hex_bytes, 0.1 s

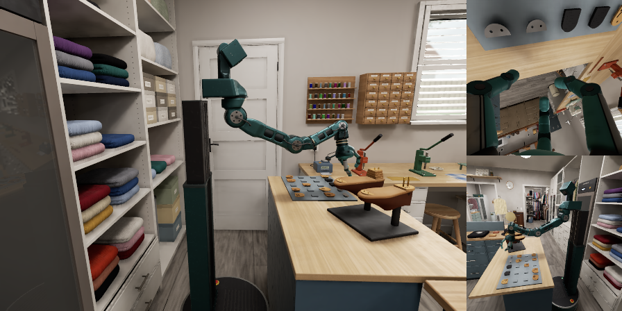R 648 354 1288, 50 82 27, 44 -51 73, 56, tips 0 -56 153, 25 14 153, -22 12 153. Base. Camera 1433, 0 21 98, 100 2 0

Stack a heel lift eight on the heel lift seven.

87B7A78078C186C6989E8800800800800800800800800800800800800
